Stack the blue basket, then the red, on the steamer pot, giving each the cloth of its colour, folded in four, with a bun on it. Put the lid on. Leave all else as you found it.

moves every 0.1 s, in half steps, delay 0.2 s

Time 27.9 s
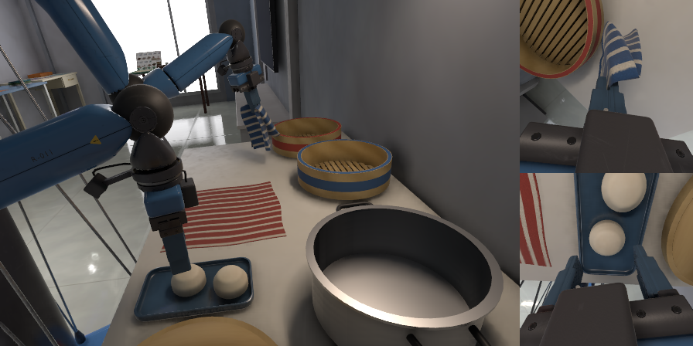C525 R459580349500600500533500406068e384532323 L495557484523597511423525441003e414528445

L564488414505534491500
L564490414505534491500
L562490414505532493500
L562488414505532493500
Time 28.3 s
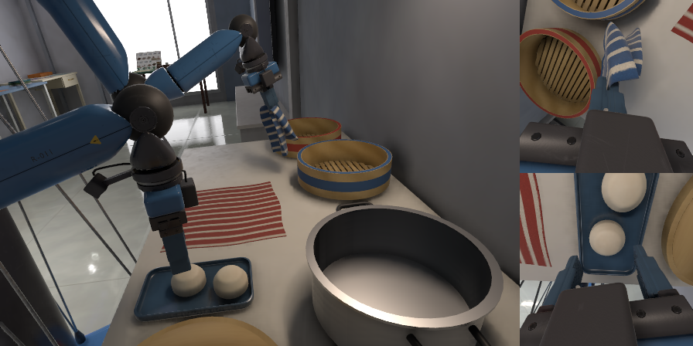C525 R459580349500600500533500406068e384532323 L509554465531595508413532463003e418527440

L562488416505532491500
L569492421505534491500
L576498430505534491500
L587510449503522492500
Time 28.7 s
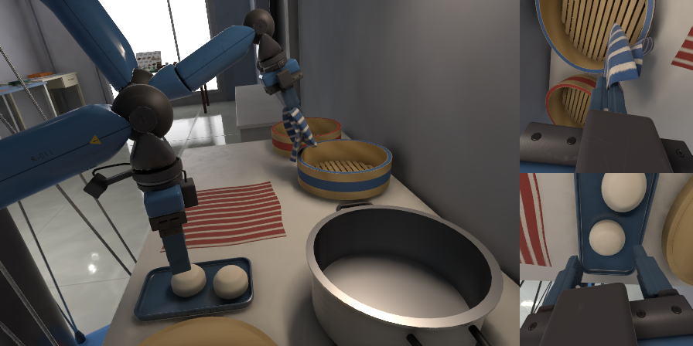C525 R459580349500600500533500406068e384532323 L523552446538592504408538487003e426525436

L595520470501508492500
L601528490499502492500
L601532502499500492500
L590530507501498492500
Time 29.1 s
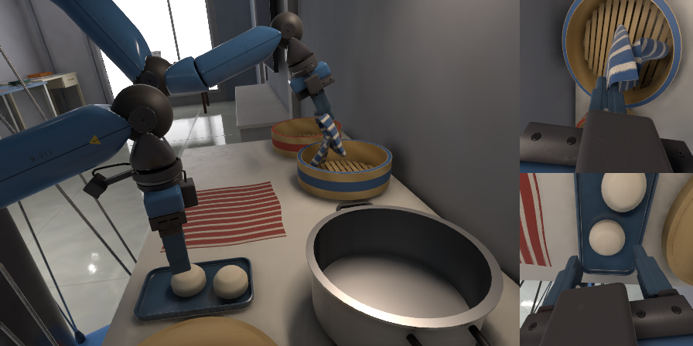C525 R459580349500600500533500406068e384532323 L544556438543590501410543497003e440517435

L575524507501498492500
L545512505
hold
L498500504
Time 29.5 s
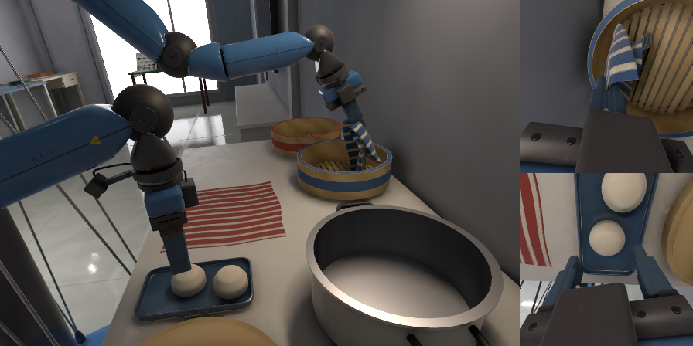C525 R459580349500600500533500406068e384532323 L560562439547588502412547497003e452507435

hold
hold
hold
hold
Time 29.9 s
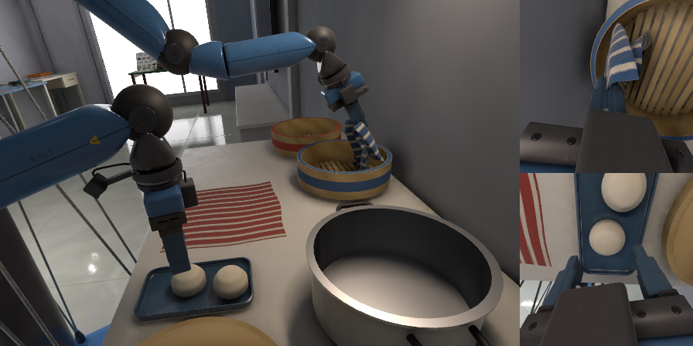C525 R459580349500600500533500406068e384532323 L559562439547588502412547497003e452507435

hold
hold
hold
hold
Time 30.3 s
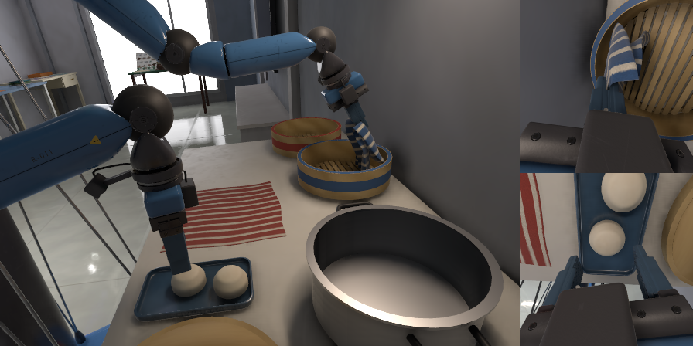C525 R459580349500600500533500406068e384532323 L559562439547588502412547496003e452507435

hold
hold
hold
hold
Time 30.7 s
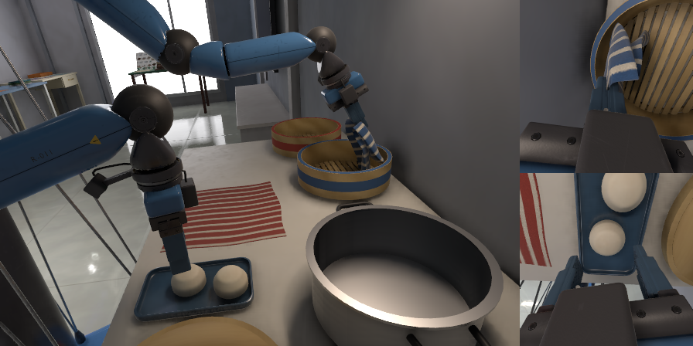C525 R459580349500600500533500406068e384532323 L559562439547588502412547496003e452507435

L502504500
L508526501500500498500
L512548501500500496500
L498560500500500500500
L476562499501500508500
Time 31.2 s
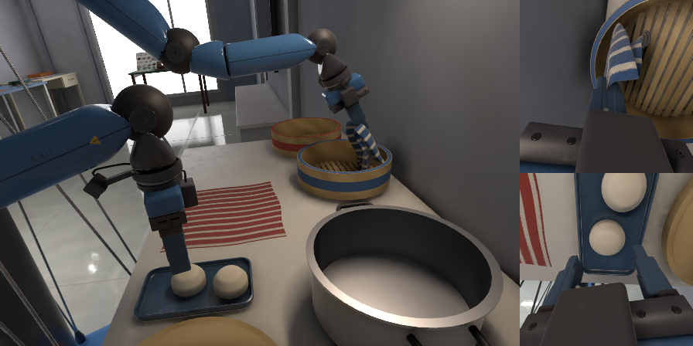C525 R459580349500600500533500406068e384532323 L561566439548588502412548496003e454505435

L458558499499500512500
L449550498499500512500
L445546499499500510500
L447542496499502508500
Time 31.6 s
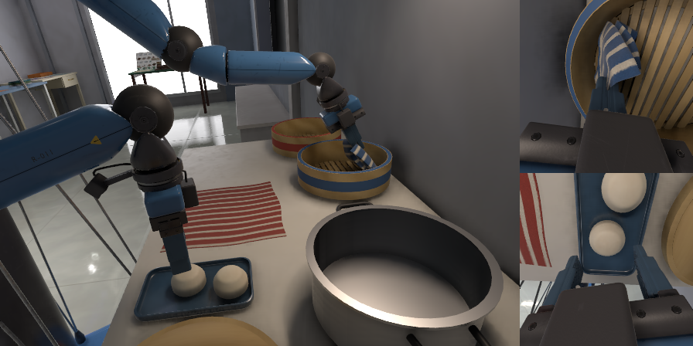C525 R459580349500600500533500406068e384532323 L555579439542591502409542496003e451508435

L449542498501502506500
L456538499501500506519
L474524499
L492508499
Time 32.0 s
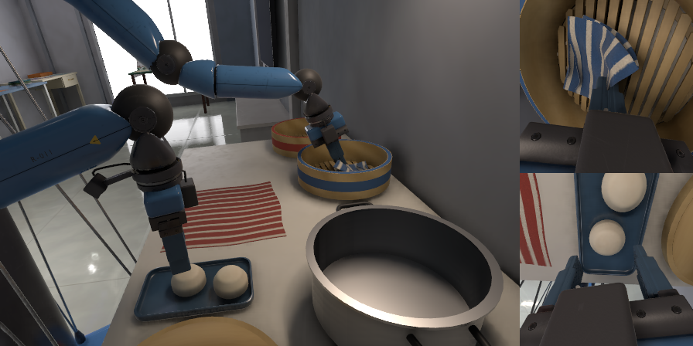C525 R459580349500600500533500406068e384532323 L544589439537593501407537497003e444514435

hold
hold
hold
hold
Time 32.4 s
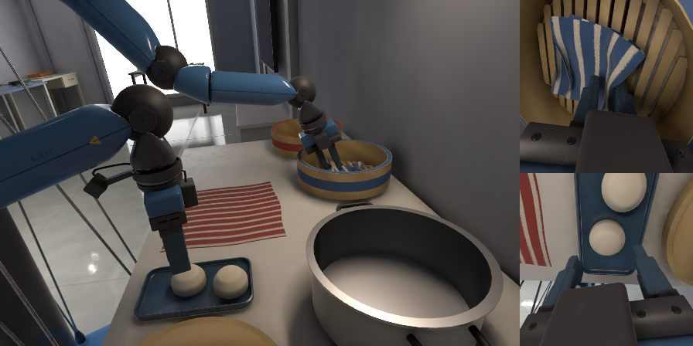C525 R459580349500600500533500406068e384532323 L542591439536593501407536497022e443514435

hold
L480504500499500522500
L462506499499500542500
L455498497498500536500
L455490497499500524500
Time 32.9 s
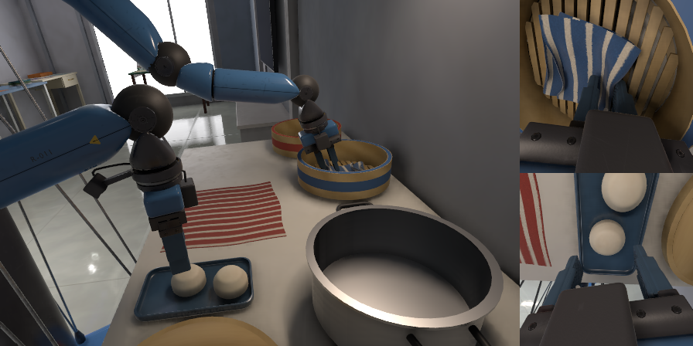C525 R459580349500600500533500406068e384532323 L537591439521598501402521496022e449510435

L464462500500500516500
L474432499499500512505
L468422498499500512500
L456428499499500512512
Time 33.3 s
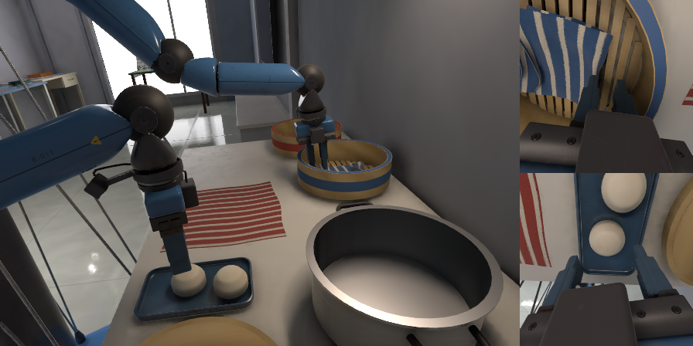C525 R459580349500600500533500406068e384532323 L530583438508600500400508496022e446512435

L443454499499500510500
L439480497499500508500
L462494499
L486498500
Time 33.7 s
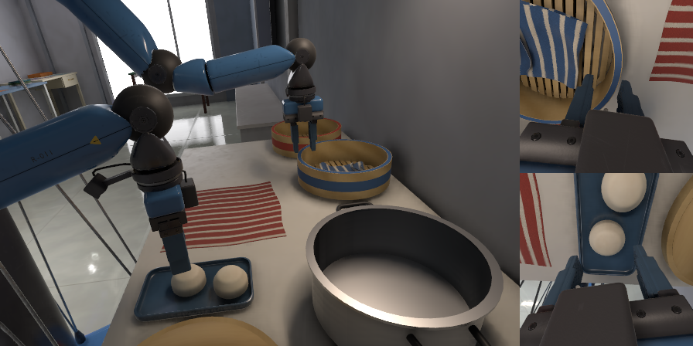C525 R459580349500600500533500406068e384533323 L518573438501600500400501496034e438518435

hold
hold
hold
hold
